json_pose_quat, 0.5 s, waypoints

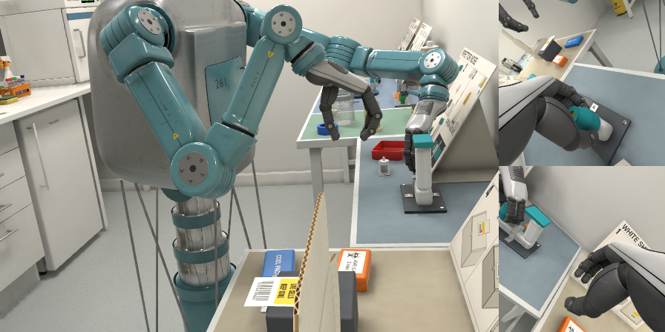R 456 -193 212, 0 0 -100, 99 17 0, 35, tips 15 22 124, 24 72 125, 6 72 125. L 546 77 72, 0 0 -100, 22 97 0, 34, tips 15 -23 124, 24 -72 125, 6 -72 125. Base. Camera 670 -1121 450, -39 87 -29, 92 38 -11
{"right": {"position": [0.456, -0.193, 0.212], "rotation": [0.000, -0.645, -0.765, -0.001], "gripper": 0.035, "thumb": [0.015, 0.022, 0.124], "index": [0.024, 0.072, 0.125], "middle": [0.006, 0.072, 0.125]}, "left": {"position": [0.546, 0.077, 0.072], "rotation": [0.000, 0.112, 0.994, -0.001], "gripper": 0.034, "thumb": [0.015, -0.023, 0.124], "index": [0.024, -0.072, 0.125], "middle": [0.006, -0.072, 0.125]}, "base": [0.000, 0.000, 0.000]}

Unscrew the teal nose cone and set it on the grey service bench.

{"right": {"gripper": 0.036, "thumb": [0.015, 0.021, 0.124]}, "left": {"position": [0.547, 0.078, 0.072], "rotation": [-0.001, -0.169, 0.986, 0.002], "gripper": 0.015, "thumb": [0.016, -0.042, 0.119], "index": [0.023, -0.061, 0.123], "middle": [0.006, -0.061, 0.122]}}
